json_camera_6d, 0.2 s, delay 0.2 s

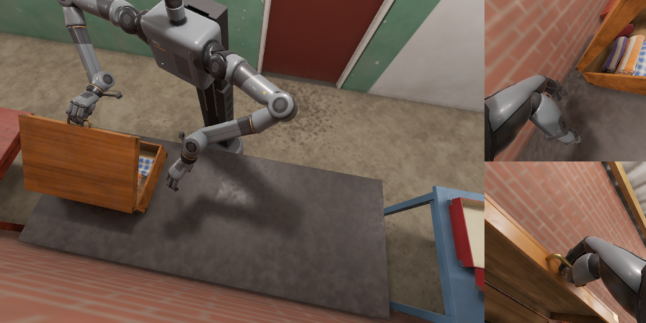R -704 -173 997, -36 90 24, -10 22 -97, 0, tips 15 51 120, 24 55 124, 6 56 123, -14 59 120. L -274 67 1010, -5 43 90, 70 -63 33, 78, tips 17 0 124, 28 -94 125, 6 -94 125, -17 -94 121. Base. Camera 1999, 3 -39 -92
{"right": {"position": [-0.704, -0.173, 0.997], "rotation": [0.927, 0.375, -0.007, -0.098, 0.224, -0.970], "gripper": 0.000, "thumb": [0.015, 0.051, 0.120], "index": [0.024, 0.055, 0.124], "middle": [0.006, 0.056, 0.123], "ring": [-0.014, 0.059, 0.120]}, "left": {"position": [-0.274, 0.067, 1.010], "rotation": [-0.708, -0.653, 0.268, 0.704, -0.626, 0.334], "gripper": 0.078, "thumb": [0.017, 0.000, 0.124], "index": [0.028, -0.094, 0.125], "middle": [0.006, -0.094, 0.125], "ring": [-0.017, -0.094, 0.121]}, "base": [0.000, 0.000, 0.000]}

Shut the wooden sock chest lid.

{"right": {"position": [-0.701, -0.181, 1.036], "rotation": [0.926, 0.378, -0.015, -0.097, 0.198, -0.975], "gripper": 0.000, "thumb": [0.023, 0.079, 0.101], "index": [0.022, 0.034, 0.113], "middle": [0.006, 0.048, 0.120], "ring": [-0.013, 0.055, 0.118]}, "left": {"position": [-0.275, 0.067, 1.010], "rotation": [-0.708, -0.653, 0.268, 0.704, -0.627, 0.334], "gripper": 0.078, "thumb": [0.017, 0.001, 0.124], "index": [0.028, -0.094, 0.125], "middle": [0.006, -0.094, 0.125], "ring": [-0.017, -0.094, 0.121]}, "base": [0.000, 0.000, 0.000]}
